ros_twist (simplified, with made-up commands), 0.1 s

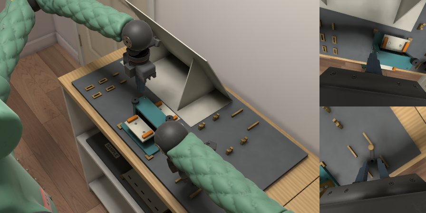R 548 -150 59, 31 -13 -94, -37 -93 0, 27. L 578 172 145, 0 0 -100, 5 -100 0, 0. Camera 109 -620 1033, 39 56 -73, 82 -57 -1

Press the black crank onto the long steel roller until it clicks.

right_twist: {linear: {x: -0.005, y: 0.010, z: -0.005}, angular: {x: -0.04, y: -0.03, z: -0.02}}
right_gripper: {position: 0.027}
left_twist: {linear: {x: -0.018, y: 0.023, z: -0.105}, angular: {x: 0.00, y: 0.00, z: 0.00}}
left_gripper: {position: 0.000}
